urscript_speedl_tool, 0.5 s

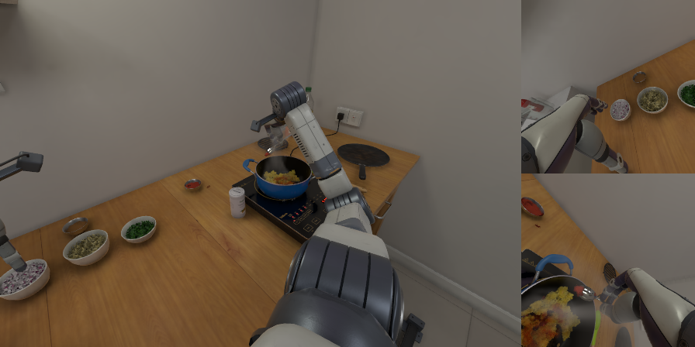R 64 311 685, 31 91 27, -51 -8 86, 2, tips 15 39 125, 24 55 125, 6 55 125, -11 43 57, -22 41 52. L -469 331 245, 0 100 0, 89 0 -45, 96, tips 15 12 123, 21 -106 124, 4 -106 125, -13 -107 122, -28 -104 102. Base. Head -63 33. Camera 1342, 0 55 84, 100 0 0

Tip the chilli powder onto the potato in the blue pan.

speedl(in_tool([-0.058, -0.068, 0.002, 0.00, -0.67, -0.05]), a=5) # right
rq_move(255) # right
set_thumb([0.000, 0.000, 0.000]) # right
set_index([0.000, 0.000, 0.000]) # right
set_middle([0.000, 0.000, 0.000]) # right
set_ring([0.000, 0.000, 0.000]) # right
set_little([0.000, 0.000, 0.000]) # right
speedl(in_tool([0.000, 0.000, 0.000, 0.00, 0.00, 0.00]), a=5) # left
rq_move(0) # left
set_thumb([0.000, 0.000, 0.000]) # left
set_index([0.000, 0.000, 0.000]) # left
set_middle([0.000, 0.000, 0.000]) # left
set_ring([0.000, 0.000, 0.000]) # left
set_little([0.000, 0.000, 0.000]) # left
set_base([0.000, 0.000, 0.000])
set_head([0.00, 0.00])
